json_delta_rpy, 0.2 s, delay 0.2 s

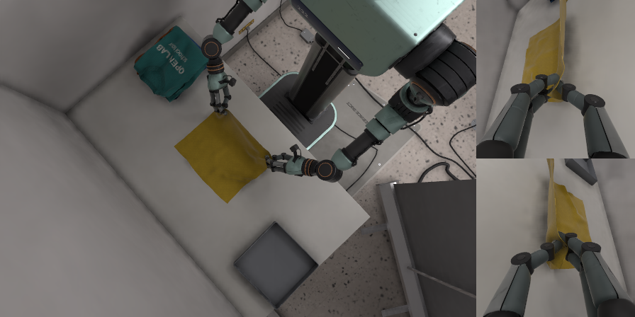R 351 -149 89, 42 69 -60, 82 0 58, 0, tips 0 3 141, 12 5 148, -12 5 147. L 352 104 91, 42 -69 -59, -82 0 -58, 0, tips 0 6 145, 12 -2 146, -12 -1 146. Base. Camera 524 115 1322, -7 -7 -99, -74 67 0

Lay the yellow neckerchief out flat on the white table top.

{"right": {"position": {"x": -18.1, "y": -0.1, "z": -12.1}, "rotation": {"roll": -0.2, "pitch": -1.5, "yaw": 0.2}}, "left": {"position": {"x": -18.3, "y": -0.2, "z": -11.1}, "rotation": {"roll": -0.2, "pitch": -1.5, "yaw": -0.1}}}
